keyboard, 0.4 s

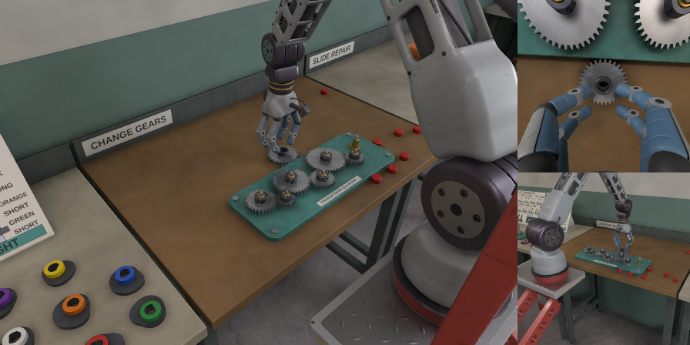R 52 565 844, -1 100 0, -70 0 -71, 35, tips 19 -26 146, 18 26 147, -18 26 147, -18 -26 146. Base. Camera 608, 0 62 78, 100 0 0

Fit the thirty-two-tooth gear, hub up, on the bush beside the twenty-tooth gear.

> f14 x1
